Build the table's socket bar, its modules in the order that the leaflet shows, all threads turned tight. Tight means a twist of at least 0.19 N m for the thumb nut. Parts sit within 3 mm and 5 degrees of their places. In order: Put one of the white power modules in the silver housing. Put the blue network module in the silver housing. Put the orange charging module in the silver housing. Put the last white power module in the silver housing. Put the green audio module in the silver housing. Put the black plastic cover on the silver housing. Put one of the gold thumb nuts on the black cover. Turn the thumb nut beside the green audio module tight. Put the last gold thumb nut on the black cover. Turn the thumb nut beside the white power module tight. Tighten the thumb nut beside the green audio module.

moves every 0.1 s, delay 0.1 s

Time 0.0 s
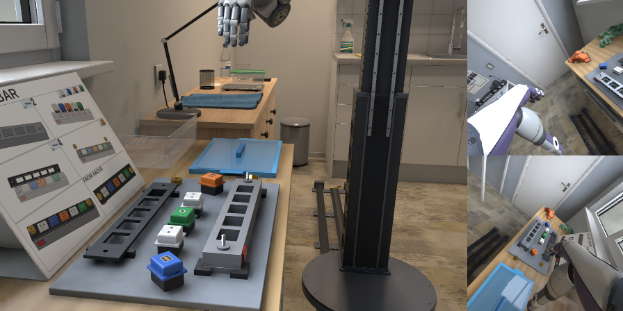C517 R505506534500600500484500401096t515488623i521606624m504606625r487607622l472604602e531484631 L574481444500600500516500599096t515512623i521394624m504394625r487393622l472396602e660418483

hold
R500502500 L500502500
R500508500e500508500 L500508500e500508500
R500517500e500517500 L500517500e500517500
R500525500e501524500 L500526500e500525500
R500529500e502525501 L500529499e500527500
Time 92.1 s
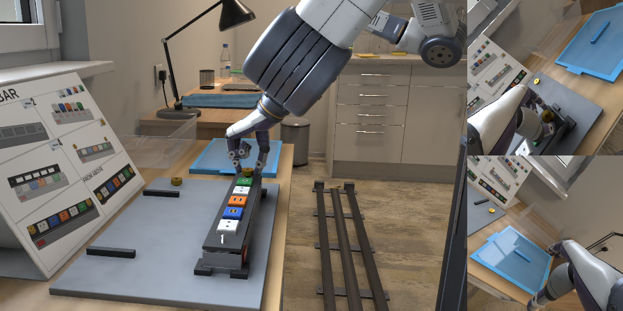C517 R533531560500600500401500514096t515488623i521606624m504606625r487607622l472604602e631508536 L507571476500600498587499451012t516473624i515435625m507456570r490459562l479460556e517508382

Lt498484496i503516496
Lt497485496
Lt497485496
Lt497484496i503515495
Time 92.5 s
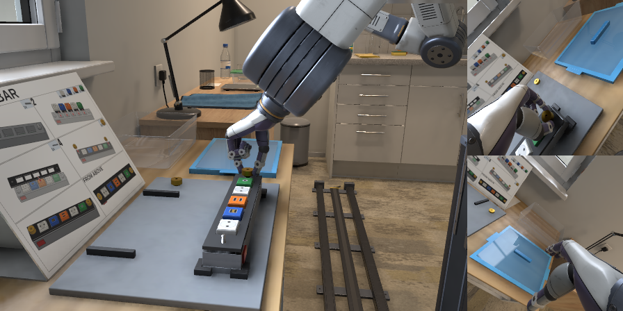C517 R533531560500600500401500514096t515488623i521606624m504606625r487607622l472604602e631508536 L507571476500600498587499451010t514471624i516436625m507456570r490459562l479460556e517508382

Lt498483496i504516495
Lt498482496i504516495
Lt499481496i503517495
Lt500480497
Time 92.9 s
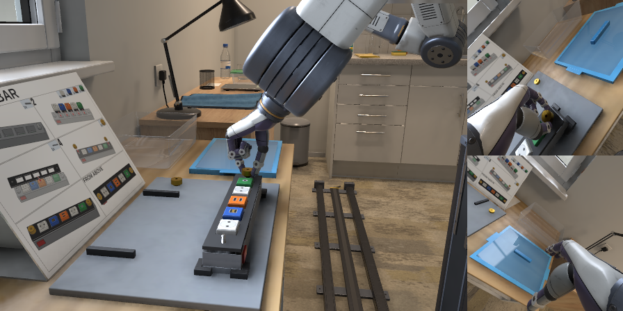C517 R533531560500600500401500514096t515488623i521606624m504606625r487607622l472604602e631508536 L507571476500600498587499451008t507470625i523438625m507456570r490459562l479460556e517508382

Li500516495
Lt496495500i503503500
Lt496498499i504500500
Lt496501500i504497500
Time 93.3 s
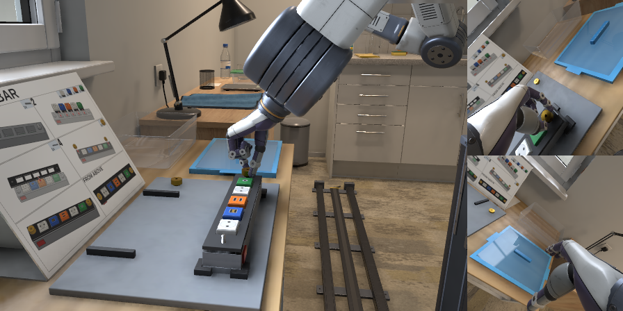C517 R533531560500600500401500514096t515488623i521606624m504606625r487607622l472604602e631508536 L507571476501600498587499451003t501467625i528442625m507456570r490459562l479460556e517508382

Lt499502500i502496500
Lt504505500i496493500
Lt511507499i489492500
Lt516507499i485494500
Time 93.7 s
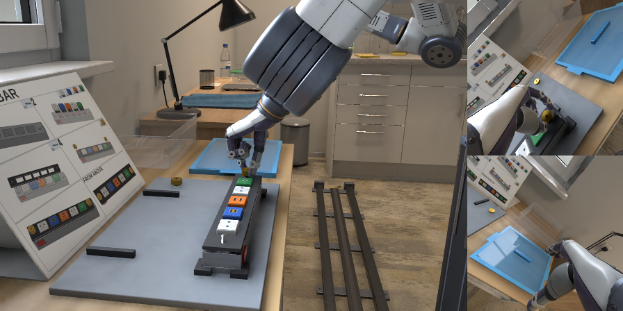C517 R533531560500600500401500514096t515488623i521606624m504606625r487607622l472604602e631508536 L507571476500600498587499451011t504471625i526434625m507456570r490459562l479460556e517508382

Lt512502499i489498500
Lt506495499i495506499
Lt502487497i501514497
Lt501483496i502517496
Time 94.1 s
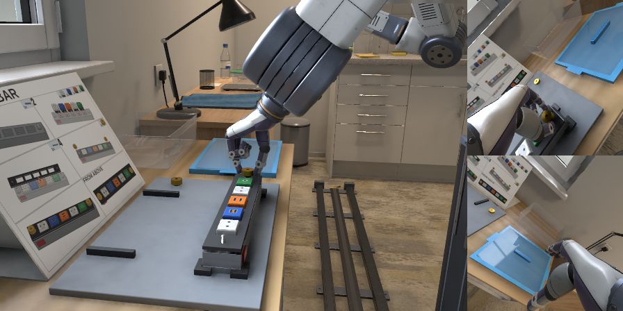C517 R533531560500600500401500514096t515488623i521606624m504606625r487607622l472604602e631508536 L507571476500600498587499451012t516472624i515435625m507456570r490459562l479460556e517508382

Lt498485497
Lt497485497i503516496
Lt497484496i504516495
Lt497483496
Lt497482496i504517495
